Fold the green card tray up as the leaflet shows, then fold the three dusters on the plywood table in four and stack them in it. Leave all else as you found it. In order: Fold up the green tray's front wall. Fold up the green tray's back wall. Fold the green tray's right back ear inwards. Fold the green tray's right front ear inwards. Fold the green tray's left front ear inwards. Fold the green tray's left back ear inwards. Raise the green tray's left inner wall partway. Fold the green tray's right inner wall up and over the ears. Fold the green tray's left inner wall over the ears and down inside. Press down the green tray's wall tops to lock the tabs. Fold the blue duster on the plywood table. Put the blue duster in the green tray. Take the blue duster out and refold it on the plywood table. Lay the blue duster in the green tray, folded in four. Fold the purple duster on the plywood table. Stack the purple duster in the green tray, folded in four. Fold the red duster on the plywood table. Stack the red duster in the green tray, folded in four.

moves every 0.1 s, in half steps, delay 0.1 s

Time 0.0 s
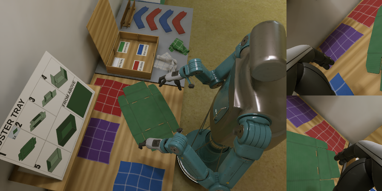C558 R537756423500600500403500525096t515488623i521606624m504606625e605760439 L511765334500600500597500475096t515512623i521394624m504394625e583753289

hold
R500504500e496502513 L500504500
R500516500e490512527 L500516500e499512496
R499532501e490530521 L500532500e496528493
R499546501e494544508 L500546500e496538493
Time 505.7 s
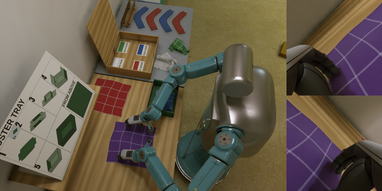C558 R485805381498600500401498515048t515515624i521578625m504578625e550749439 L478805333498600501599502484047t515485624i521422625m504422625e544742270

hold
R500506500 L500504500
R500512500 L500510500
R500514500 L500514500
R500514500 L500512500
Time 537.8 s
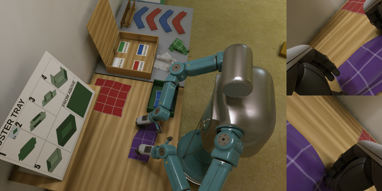C558 R498809382500600500402500518000t515541622i520556623m504556623e550750445 L502794337497600501596504472034t515478624i521429625m504429625e553735261

Ri500486494m500492497
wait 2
R501494499
R504486499
R504480499
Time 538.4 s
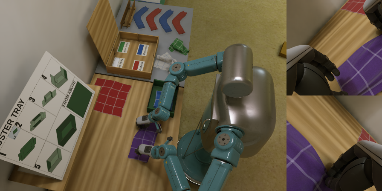C558 R498808382500600500402500518000t515541622i520556623m504555624e550750445 L502794337497600501596504472034t515478624i521429625m504429625e553735261

R503480500
R504480499
R504482499
R504482499
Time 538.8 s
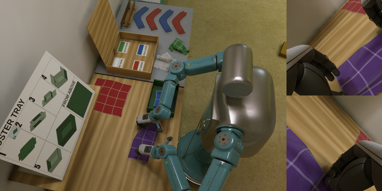C558 R499805382500600500402500518000t516542622i520556623m504553624e550749446 L502794337497600501596504472034t515478624i521429625m504429625e553735261

R504482499t503520491
R506482497
R504482496i500485494
R503488497
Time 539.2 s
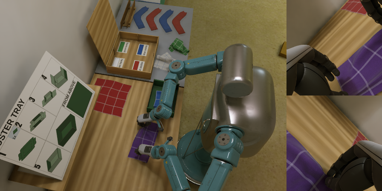C558 R500800382500600500402500518000t516542622i520556624m504553624e549747446 L502794337497600501596504472034t515478624i521429625m504429625e553735261

R501496499t503521491m501494497
hold
Rm501493497
Rt503521490i501484493m500493497
hold
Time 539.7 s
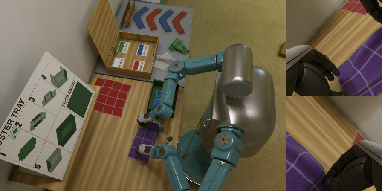C558 R500799381500600500402500518000t516542622i519556624m505553624e549747446 L502794337497600501596504472034t515478624i521429625m504429625e553735261

hold
Rt502522490
Rm501494497
Ri499483493
hold
Rm500494497
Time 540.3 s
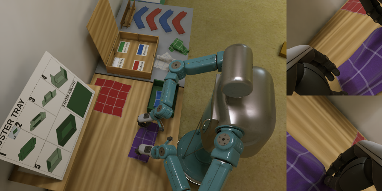C558 R500799381500600500402500518000t518542623i522556624m505552624e549747446 L502794337497600501596504472034t515478624i521429625m504429625e553735261

hold
Rt500522489m500495498
Ri494484493
hold
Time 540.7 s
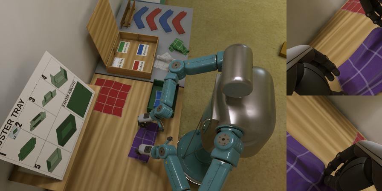C558 R500799381500600500402500518000t518543622i525555624m505549623e549747446 L502794337497600501596504472034t515478624i521429625m504429625e553735261

R499494499
R500480494500500503500i499482492
R499466490
R500460489501500504500
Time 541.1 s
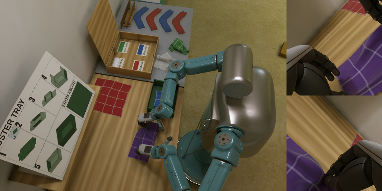C558 R500796380499600500402499518000t517543622i521556625m505549623e549746446 L502794337497600501596504472034t515478624i521429625m504429625e553735261

R499460490
R499460490500500503500
R499462493500500503500e494476494
R496460493501500504500e493474496
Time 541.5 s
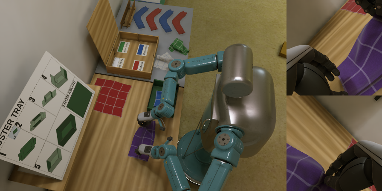C558 R500789379497600501402497518000t518543622i522556625m505549623e547743444 L502794336497600501596504472034t515478624i521429625m504429625e553735261

R496460493501500504500e493476493
R494462494501500504500e493476496
R492460494e493464496
R490460496500500503500e493458499
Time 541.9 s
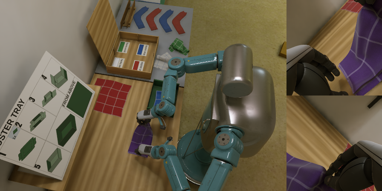C558 R498779377494600501402494518000t518543622i522556625m505549623e546737443 L502794337497600501596504472034t515478624i521429625m504429625e553735261

R490460499501500504500e494464497
R490462499501500504500e496470499
R490462499501500504500e496462499
R492460500501500504500e497458503
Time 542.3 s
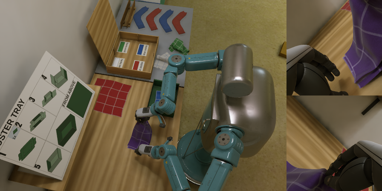C558 R496771377491600502402491518000t518543622i522556625m505549623e545730442 L502794337497600501596504472034t515478624i521429625m504429625e553735261

R494460500500500506500e497464500
R496460501e499470501
R496460501501500504500e500462503
R496460501500500506500e500456500
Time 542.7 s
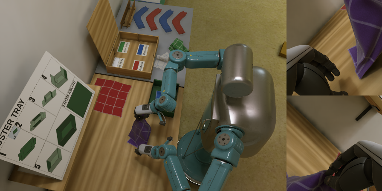C558 R495763377488599502402488518000t518543622i522556625m505549623e544722442 L502794337497600501596504472034t515478624i521429625m504429625e553735261

R496460501500500506500
R496460504501500504500
R497460503501500504500
R497460503500500506500e504460501
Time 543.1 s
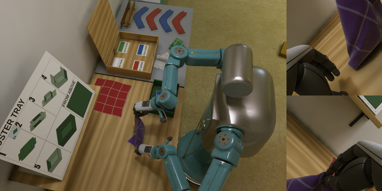C558 R494754377484599503403484518000t518543622i522556625m505549623e544714443 L502794337497600501596504472034t515478624i521429625m504429625e553735261

R499460504501500507500e506452503
R500460506e506462503
R500468506501500504500
R499480501
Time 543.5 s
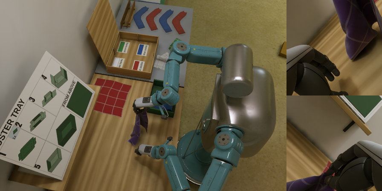C558 R494747378481598504404480518000t518543622i522556625m505549623e545707443 L502794337497600501596504472034t515478624i521429625m504429625e553735261

R500494500
hold
hold
hold
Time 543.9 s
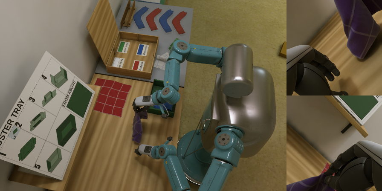C558 R493744378479598504404479518000t518543622i522556625m505549623e545705444 L502794336497600501596504472034t515478624i521429625m504429625e553735261

hold
hold
hold
hold
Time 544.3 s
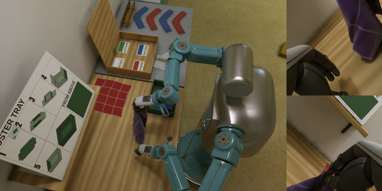C558 R493744378479598504404479518000t518543622i522556625m505549623e545705444 L502794337497600501596504472034t515478624i521429625m504429625e553735261

hold
hold
hold
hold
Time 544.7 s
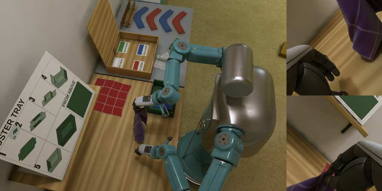C558 R493744378479598504404479518000t518543622i522556625m505549623e545705444 L502794337497600501596504472034t515478624i521429625m504429625e553735261

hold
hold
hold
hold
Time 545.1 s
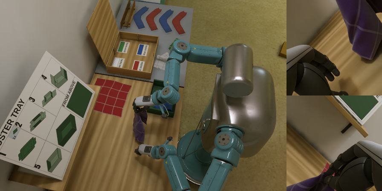C558 R493744378479598504404479518000t518543622i522556625m505549623e545705444 L502794337497600501596504472034t515478624i521429625m504429625e553735261

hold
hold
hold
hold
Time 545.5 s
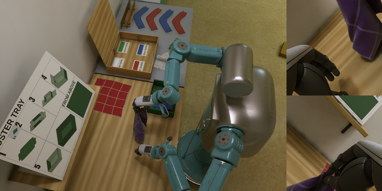C558 R493744378479598504404479518000t518543622i522556625m505549623e545705444 L502794337497600501596504472034t515478624i521429625m504429625e553735261

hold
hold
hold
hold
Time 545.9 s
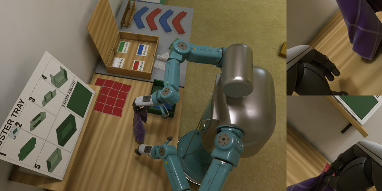C558 R493744378479598504404479518000t518543622i522556625m505549623e545705444 L502794337497600501596504472034t515478624i521429625m504429625e553735261

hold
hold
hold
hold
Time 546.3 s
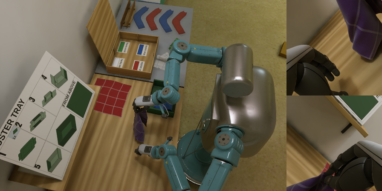C558 R493744378479598504404479518000t518543622i522556625m505549623e545705444 L502794337497600501596504472034t515478624i521429625m504429625e553735261

R506492500500486500500 L486494503503508497500t500504500i500496500m500496500
R510484499500472500500 L472488506507516493500
R511482500500468500500e506484540 L465484507510518493500
R513484499500468500500e507482538 L465484507510518493500
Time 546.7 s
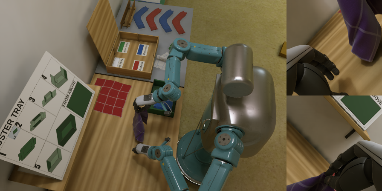C558 R495742378479598502402479505000t518543622i522556625m505549623e546705447 L498792338500600505594502465040t515481624i521426625m504425625e553734261

R513484496500466500500e509482537 L466484506510520493500
R511484497499466499500e509486537 L469484506510520493500
R511484500499466499500 L472486503511518494500
R513486499499466499500 L475488503511518494500
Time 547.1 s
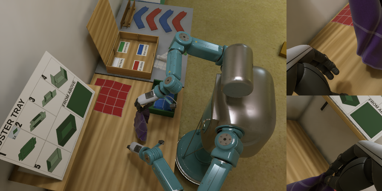C558 R497739377479598496404479481000t518543622i522555625m505549623e547701455 L492789339507599511588500452042t515482624i521425625m504425625e551733262

R513484499500468500500 L477486503510518493500
R513486499500468500500 L483488503510518493500
R510488499500466500500 L489488503511516491500
R510490499499466499500 L492488500511514491500
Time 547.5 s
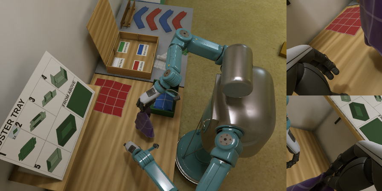C558 R500736377480598492410479462000t518543622i522555625m505549623e549702461 L488787340513598517582500442042t515482624i521425625m504425625e549733263

R511490497499466499500 L494488500514510489500
R511490497500466500500 L496490499516508487500
R511492497500468500500e506502517 L497490500516508484500
R511492500500468500500e504506516 L496490501516508484500
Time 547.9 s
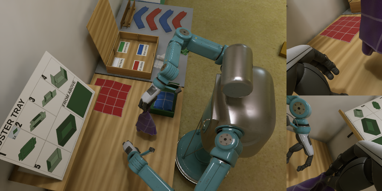C558 R503734376483598487424479438000t517543622i522555625m505549623e550705466 L487784340523594526576499435042t515482624i521425625m504425625e548734264

R511492500500466500500e501510510 L496490501517506486500
R513494499499466499500 L496492501516506487500
R513492499499466499500 L496490501514506486500
R513492499500466500500 L497492503516506484500
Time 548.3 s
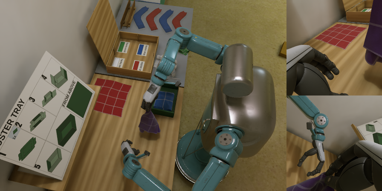C558 R505732376487598483442479422000t517543622i522555625m505549623e550706469 L486781341534587535572499431042t515482624i521425625m504425625e546735266

R510494499500466500500 L499492504516506484500
R511494497501468499500 L497492503516506484500
R513494499500468500500 L497494503514508486500
R511496500500466500500 L497496503516508487500
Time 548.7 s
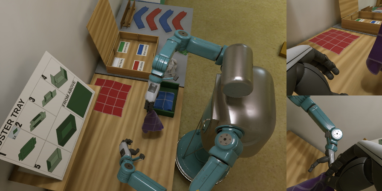C558 R508731375491598481460479411000t517543622i522555625m505549623e549710469 L486779342544579542570499428042t515482624i521425625m504425625e543738269

R510498501500466500500 L499496504516506484500e487508516
R510496499500466500500 L500496503516504484500
R510498499500466500500 L501496501516502484500
R510500499501466499500 L503500503514500483500
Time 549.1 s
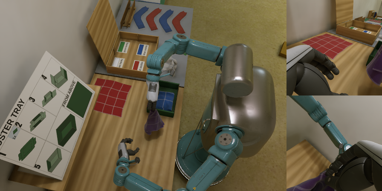C558 R510730375497598479486479403000t517543622i522555625m505549623e548714466 L486778343555567549566500425042t515482624i521425625m504425625e540740273

R508500500501468499500 L501498504514500483500
R508500500500468500500 L503498503514500483500
R507500501500466500500 L504498501514500483500
R507500499500466500500 L504500501514500483500
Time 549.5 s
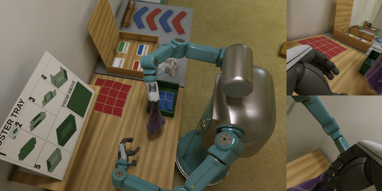C558 R513730375502598479509479403000t517544622i522555625m505549623e546716460 L487777344563554555566500425042t515482624i521425625m504425625e539743276

R507500499500466500500 L506500503514502483500
R507500501501468501500e494490466 L507500504514502483500
R507500501500468500500e497478472 L507500504517500483500
R507500501501466499500 L508500503517500483500
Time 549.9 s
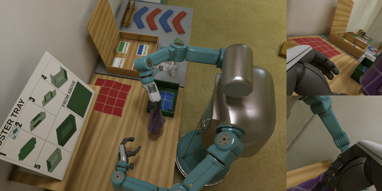C558 R514730375507598480533479408000t517544622i522555625m505549623e545716453 L489776345569540560565500424042t515482624i521425625m504425625e538747278

R506500500501466499500e500474460 L508502503514502483500e503524514
R506500500501470501500 L508504503513502484500e503528517
R504500501501482501500 L506502503510500490500
R503500500500492500500
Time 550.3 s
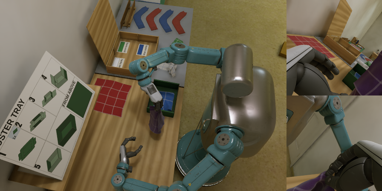C558 R516730375511598482553479418000t517544622i522555625m505549623e545711446 L491776345574525563565500424042t515482624i521425625m504425625e538752281

hold
hold
hold
hold
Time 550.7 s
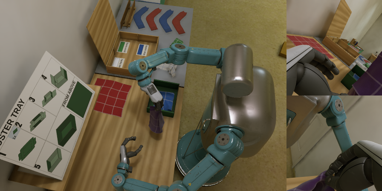C558 R516730375512598482554479419000t517544622i522555625m505549623e545711444 L491776345574524563565500424042t515482624i521425625m504425625e538752281

hold
hold
hold
hold
